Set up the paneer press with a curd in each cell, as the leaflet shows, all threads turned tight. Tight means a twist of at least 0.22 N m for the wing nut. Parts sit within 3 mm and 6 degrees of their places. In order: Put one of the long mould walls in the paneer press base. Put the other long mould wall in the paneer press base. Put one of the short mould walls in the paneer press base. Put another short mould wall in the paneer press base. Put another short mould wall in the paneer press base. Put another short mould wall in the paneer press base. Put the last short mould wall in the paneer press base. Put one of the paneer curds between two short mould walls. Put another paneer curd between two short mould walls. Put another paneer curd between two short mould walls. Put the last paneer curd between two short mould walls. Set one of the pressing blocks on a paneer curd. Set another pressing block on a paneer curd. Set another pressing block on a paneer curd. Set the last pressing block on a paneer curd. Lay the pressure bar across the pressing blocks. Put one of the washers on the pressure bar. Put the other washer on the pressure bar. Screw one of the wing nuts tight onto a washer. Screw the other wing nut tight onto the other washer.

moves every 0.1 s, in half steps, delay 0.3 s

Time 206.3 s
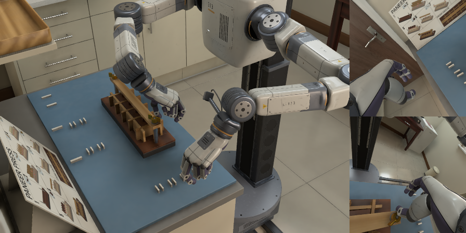C537 R487702514500600500600500502037t525523624i524575625m506575625r490540566l479539559e453650590 L510696444500600500585500552028t515475624i524432625m506431625r490460566l479461560e611650474

R469502525t493492501e478502526
R485502535t497491501e471502533
R498504537t501491501e471496535
R513502532t505493501e478496526
R526502524t508497501
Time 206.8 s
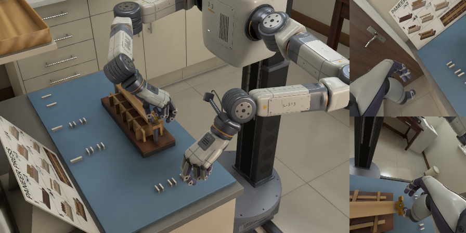C537 R480702515500600500600500503037t508524623i524575625m506575625r490540566l479539559e453650590 L510696443500600500585500552028t515475624i524432625m506431625r490460566l479461560e611650474

R536500513t510500501
R538500498t510505500
R534500483t507509500
R526500472t503511499
R511500464t499512499
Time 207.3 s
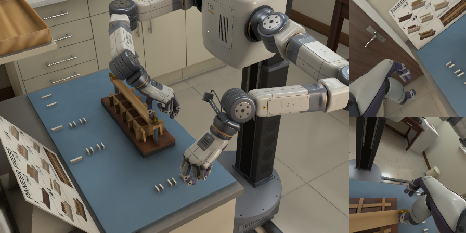C537 R484703520499600500600501502052t513509625i524575625m506575625r490540566l479539559e448649596 L509696444500600500585500552028t515475624i524432625m506431625r490460566l479461560e611651474

R498500464t495510499
R496502472t493507500
R498502484t492501500
Rt490498500
Rt489497500
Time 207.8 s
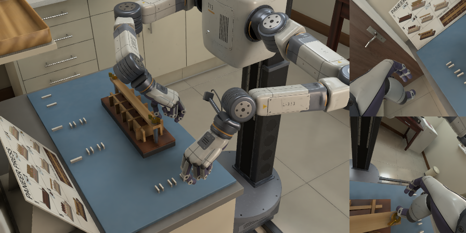C537 R487702514500600500600500502038t524522624i524575625m506575625r490540566l479539559e453650590 L510696444500600500585500552028t515475624i524432625m506431625r490460566l479461560e611651474

R498502500t491495500
Rt493495500
Rt496494501
Rt497494501
Rt499494501
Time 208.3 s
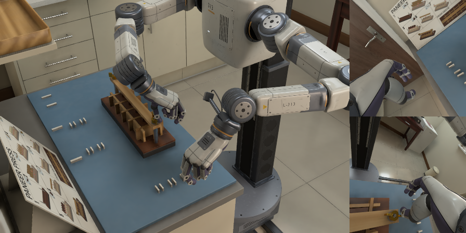C537 R487703513500600500600500502037t513523623i524575625m506575625r490540566l479539559e454650588 L510696444500600500585500552028t515475624i524432625m506431625r490460566l479461560e611651474

Rt500495500
Rt501496500
Rt502496500
hold
Rt503497500
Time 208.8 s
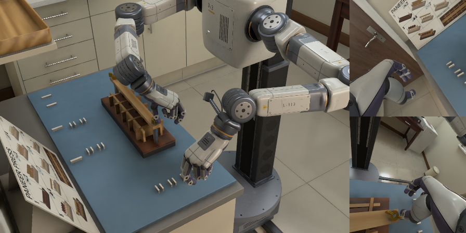C537 R487703513500600500600500503042t511518624i524575625m506575625r490540566l479539559e454650588 L510696444500600500585500552028t515475624i524432625m506431625r490460566l479461560e611651474

R494500499
R481500495t504497500
R471502494t504497501
R464502502t503496501
R468502513e488496512
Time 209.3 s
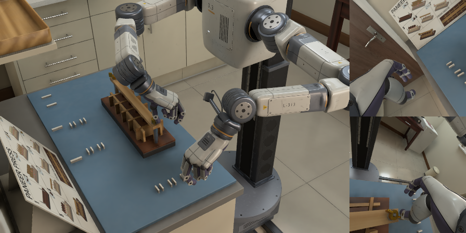C537 R487703513500600500600500503042t513519624i524575625m506575625r490540566l479539559e455650588 L510696443500600500585500552028t515475624i524432625m506431625r490460566l479461560e611651474

R473502524e478496526
R487500532e472492531
R502500536e472500531
R513498532e476496528
R526500522t503501500
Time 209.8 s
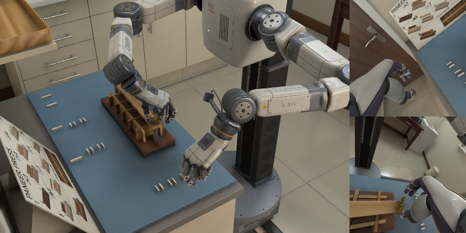C537 R480703515500600500600500503043t514517625i524575625m506575625r490540566l479539559e453650590 L509696443500600500585500552028t515475624i524432625m506431625r490460566l479461560e611650474

R532502511
R534500497t504504500
R532500485t503506499
R524500474t502508499
R515500467t498509499
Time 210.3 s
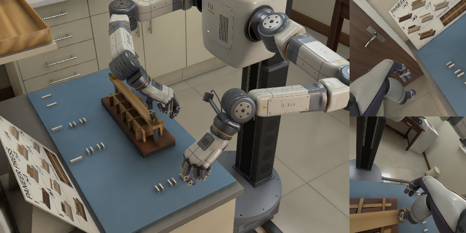C537 R484703521500600500600500503048t515512625i524575625m506575625r490540566l479539559e448650596 L509696443500600500585500552028t515475624i524432625m506431625r490460566l479461560e611651474

R500500464
R487500466t493506500
R474500474t492501500
R468502487t491498500
R464504502t491495500
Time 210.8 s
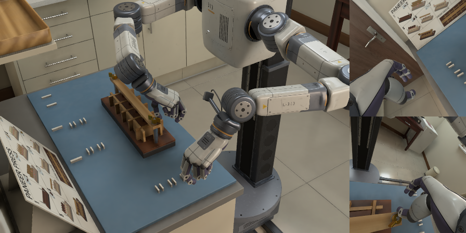C537 R487703515500600500600500502039t522521624i524575625m506575625r490540566l479539559e453651590 L510696444500600500585500552028t515475624i524432625m506431625r490460566l479461560e611651474

R466504513t493493500e488494512
R473502524t496491501
R485502531t500491501
R495502531t503492501
R502502524t506494501
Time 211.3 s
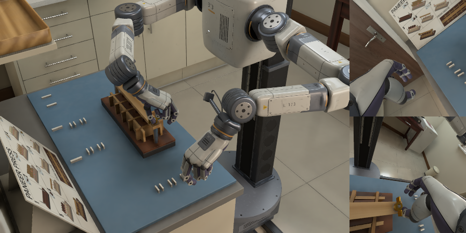C537 R481703514500600500600500503037t510524623i524575625m506575625r490540566l479539559e454651589 L510696443500600500585500552028t515475624i524432625m506431625r490460566l479461560e611650474

R504500516t507497501
R503500508t506501500i500496500m501495500
R491500497t505502500
R482502491500498500500i500496500m500495500
R481506483500492500500t502501500i500496500m500495500
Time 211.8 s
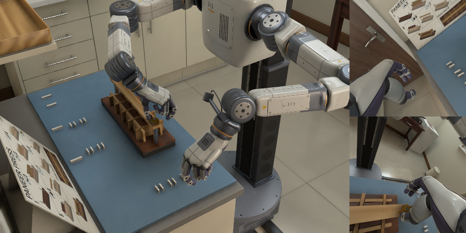C537 R480703519500600500600500503047t511513624i524575625m506575625r490540566l479539559e449650595 L509696443500600500585500552028t515475624i524432625m506431625r490460566l479461560e611650474

R487508482500494500500m500495500
R494506487500510500500i500496500m500495500
R497502494500528500500i500497500m500495500
R498500500500536500500i500496500m500495500e474492530
R498500502500544500500i500496500m500499500
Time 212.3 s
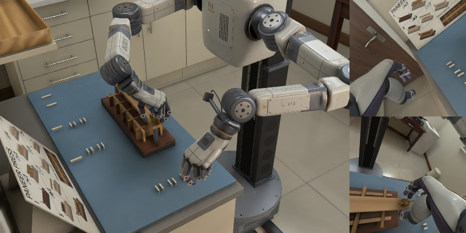C537 R477704516500600500600500505037t515515624i524568625m507566625r490540566l479539559e452651591 L510696443500600500585500552028t515475624i524432625m506431625r490460566l479461560e611650474

R498500500500556500500i500496500m500500499
R498500498500570500500i500496500
R498500498498588500500i500496500e460464567
R498498500498596500500i500496500e467436562
R498498500498588500500i500496500m499499500e484416541
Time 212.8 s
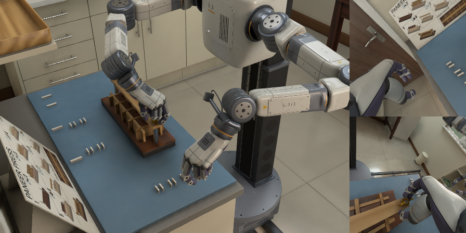C537 R477704516500600501595500468034t515515624i524562625m507565626r490540566l479539559e446650599 L510696443500600500585500552028t515475624i524432625m506431625r490460566l479461560e611651474

R498500500500580500500i500496500m499499500
R498500498500572500500i500495500e520394501
R496500499498566500500t500505500i500499500m500497499
R496500499498558502500t501514498i499496498m499493497r500500498l500500499
R494500501500554502500t502525495i498492496m499487495r500500497l500500497e556408471
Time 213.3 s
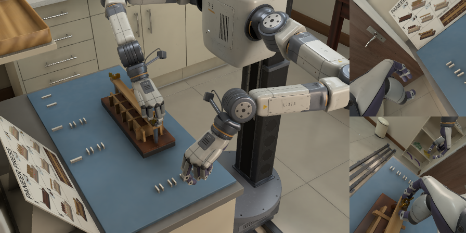C537 R477704516500600501548501413032t515515624i524557625m507567626r490540566l479539559e440635611 L510696444500600500585500552028t515475624i524432625m506431625r490460566l479461560e611650474

R494500501500554500500t503529492i497488495m499483494r500500497e543440477
R494500503502560500500t503522494i497487495m499485494r500500497l501500497e516484487
R494500501500572502500t504519494i497484493m499485494r500500497e491528491
R494500499500582502500t505519494i497483493r500500497l500500498e480560487
R492498499498582502500t506520493i496485494m499484494r500500497l500500498e490554477
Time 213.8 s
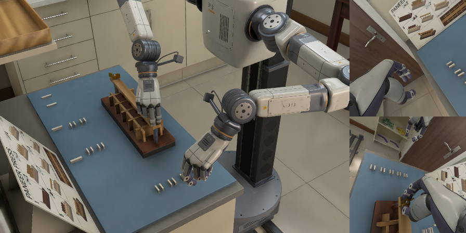C537 R477704516501600500502500400013t513530622i523554625m507562625r490540563l479540557e451612606 L510696443500600500585500552028t515475624i524432625m506431625r490460566l479461560e611650474

R492498501500576502500t508522493i496491497m498482493l500500498
R492500501500564502500t509523492i496493498m497480492r500501498l500501498e517516465
R492500503502550502500t511524492i496493498r500501498l500501498e508526474
R493500505502530502500t513525491i496491496m496478490e502526486
R493502505t514526491m496477490r499501499l500501499
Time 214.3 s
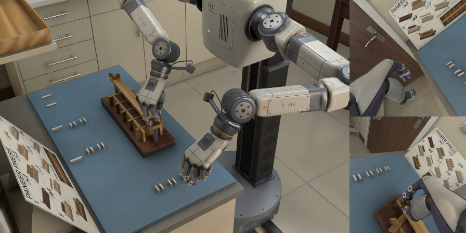C537 R477704515501600499442500418008t509531623i524545623m509562626r491540559l479540553e449621601 L510696443500600500585500552028t515475624i524432625m506431625r490460566l479461560e611650474

Rt516527490i497490495m495476489
hold
Rt516527491m496479490r500501499
R489502508502484502500t510513498i500495498m497489496r500501500
R489502510502456502500t501500500i501500500m500501500r500499500
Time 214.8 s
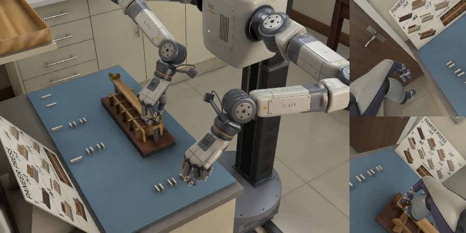C537 R478704515501600499430500429007t506531622i521544623m509561627r490541557l478541551e450625598 L510696443500600500585500552028t515475624i524432625m506431625r490460566l479461560e611651474

R489502510502434502500t501498500i500503500m501503500r500499500e467502548
R489502508502426502500t499496499i500503499m501505499e469502547
R489502506502442502500t501489500i500515500m500510499r500500502l500499502e477504536
R488502504500470502500t505489501i501526501m498509499r500501505l501498503e489500520
R488502502t506496501i501523499m498505499r500499506l501498505e497500507
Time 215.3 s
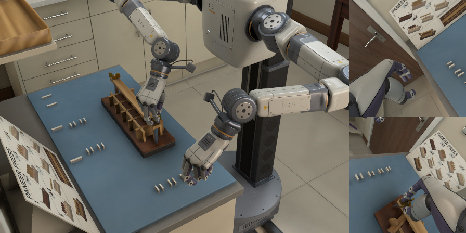C537 R478704515501600499456500410012t507529623i522549625m509563627r490541557l478541551e447625603 L510696443499600500585500552028t515475624i524432625m506431625r490460566l479461560e611650474

Rt505502501i501514499r500500503l500500504
Ri501501500m499499500r500500502l500500502
Rt502502500i501497501r500500502l500500502
Rt501501500i500496501l501499503
R500482500r500500502l500500502
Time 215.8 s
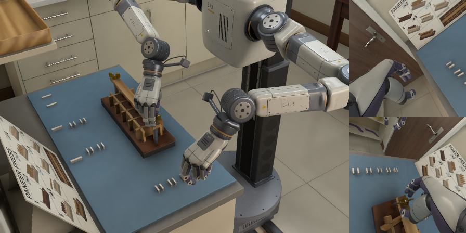C537 R476704516500600500474500403037t513521624i523575624m507572625r490540562l478540557e444625608 L509696444500600500585500552028t515475624i524432625m506431625r490460566l479461560e611650474

R500456500t501497501i500501501m500502500r500500502
R495428517500506500500t501485500i500514500m500514499
R489412546502518500500t501482500i500517500m500518500e500436551
R479408574502528500500t500486500e499430569
R475412589500534500500i500506500e499432583
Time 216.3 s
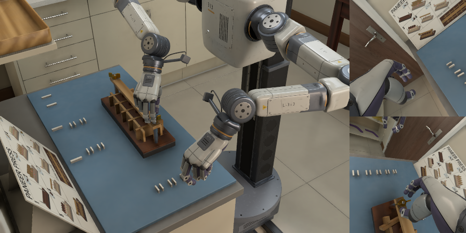C537 R476699516500600500474500403037t515521624i524573626m507573626r490540565l478539559e444623608 L509696443500600500585500552028t515475624i524432625m506431625r490460566l479461560e611650474

R472422595500536500500e499442587
R474424595500538500500e506446588
R478436578502532500500e508456576
R485454557502522500500e508470553
R489474532502514500500
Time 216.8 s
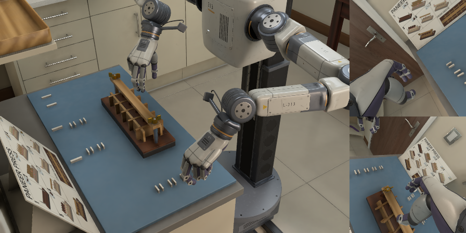C537 R471677535500600499450500413070t515504625i524589626m507589626r490540566l478539559e444608626 L509696444500600500585500552028t515475624i524432625m506431625r490460566l479461560e611650474

R494488513
hold
hold
hold
hold
